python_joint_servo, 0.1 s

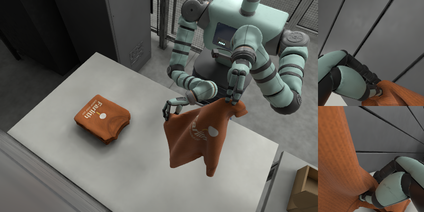R joints 44 1 -35 100 2 -134 147, 549 -79 234, 72 -6 -69, 31 -86 40, 0, tips 13 30 105, 18 40 105, 4 40 105. L joints 87 29 -29 100 38 -123 88, 587 109 576, 78 20 -59, -57 -14 -81, 0, tips 11 -30 105, 18 -41 105, 2 -44 107. Torso joints 292. Base. Camera 948 108 1028, -46 -27 -85, -52 85 2
right.servo_j([0.765, 0.021, -0.614, 1.739, 0.027, -2.341, 2.563])
right.gripper.move(0.000)
right.move_thumb(0.013, 0.030, 0.105)
right.move_index(0.018, 0.040, 0.105)
right.move_middle(0.004, 0.040, 0.105)
left.servo_j([1.520, 0.507, -0.500, 1.753, 0.658, -2.141, 1.540])
left.gripper.move(0.000)
left.move_thumb(0.011, -0.030, 0.105)
left.move_index(0.018, -0.041, 0.105)
left.move_middle(0.002, -0.044, 0.107)
torso.move(0.292)
base.move(0.000, 0.000, 0.000)

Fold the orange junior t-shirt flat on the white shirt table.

right.servo_j([0.793, 0.064, -0.623, 1.781, 0.063, -2.355, 2.452])
right.gripper.move(0.001)
right.move_thumb(0.019, 0.069, 0.081)
right.move_index(0.013, 0.014, 0.088)
right.move_middle(0.004, 0.028, 0.097)
left.servo_j([1.452, 0.589, -0.439, 1.838, 0.722, -2.094, 1.475])
left.move_thumb(0.018, -0.072, 0.080)
left.move_index(0.014, -0.015, 0.089)
left.move_middle(0.005, -0.027, 0.096)
